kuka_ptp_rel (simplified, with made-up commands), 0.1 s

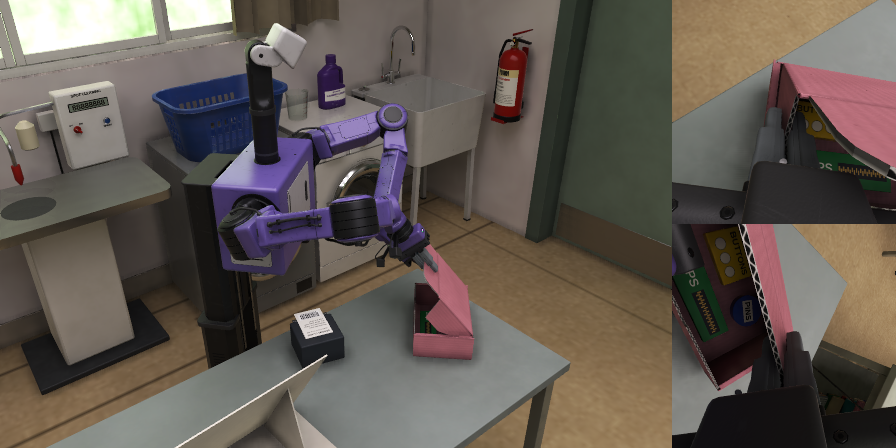R joints 113 18 64 118 -96 -81 38, 483 3 1018, 61 4 -79, 79 6 61, 6. L joints 108 30 43 128 -129 -84 151, 486 122 936, 75 3 -66, 6 -100 2, 6. Torso joints 810. Base. Camera 533 -1328 1889, -20 85 -49, 98 21 -3

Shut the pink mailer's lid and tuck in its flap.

R: GRIP(0.0)
L: PTP_REL {A1 0.00, A2 -0.04, A3 -0.01, A4 -0.07, A5 0.08, A6 0.07, A7 -0.11}
L: GRIP(0.5)
